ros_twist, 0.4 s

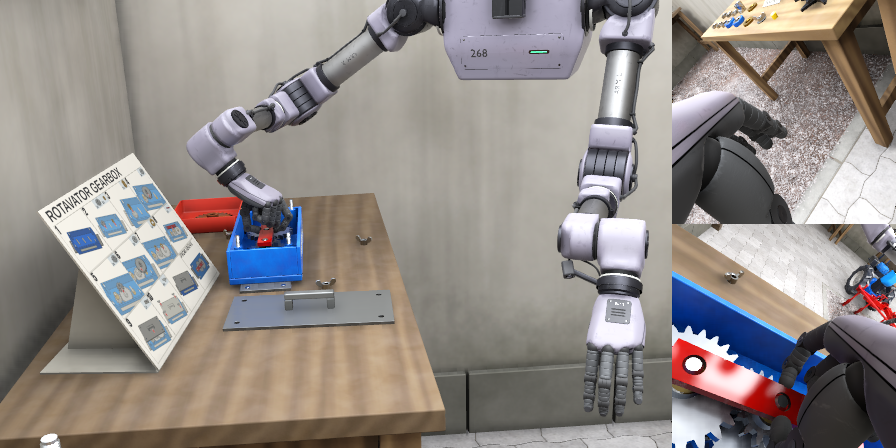R 343 -456 885, 0 0 -100, -23 97 0, 12, tips 15 27 108, 22 64 109, 5 45 63, -12 43 56, -28 40 51. L 595 243 780, 0 0 -100, -100 0 0, 96, tips 15 12 123, 26 -105 124, 5 -106 125, -16 -106 122, -40 -102 103. Base. Camera 1688 321 1369, -87 -40 -29, -40 91 -5

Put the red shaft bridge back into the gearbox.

right_twist: {linear: {x: 0.001, y: -0.001, z: -0.001}, angular: {x: 0.00, y: 0.00, z: 0.00}}
right_gripper: {position: 0.015}
right_thumb: {thumb_x: -0.006, thumb_y: -0.043, thumb_z: 0.015}
right_index: {index_x: 0.003, index_y: 0.043, index_z: 0.023}
right_middle: {middle_x: 0.000, middle_y: 0.000, middle_z: 0.000}
right_ring: {ring_x: 0.000, ring_y: 0.000, ring_z: 0.000}
right_little: {little_x: 0.000, little_y: 0.000, little_z: 0.000}
left_twist: {linear: {x: 0.000, y: 0.000, z: 0.000}, angular: {x: 0.00, y: 0.00, z: 0.00}}
left_gripper: {position: 0.096}
left_thumb: {thumb_x: 0.000, thumb_y: 0.000, thumb_z: 0.000}
left_index: {index_x: 0.000, index_y: 0.000, index_z: 0.000}
left_middle: {middle_x: 0.000, middle_y: 0.000, middle_z: 0.000}
left_ring: {ring_x: 0.000, ring_y: 0.000, ring_z: 0.000}
left_little: {little_x: 0.000, little_y: 0.000, little_z: 0.000}
cmd_vel: {linear: {x: 0.000, y: 0.000}, angular: {z: 0.000}}
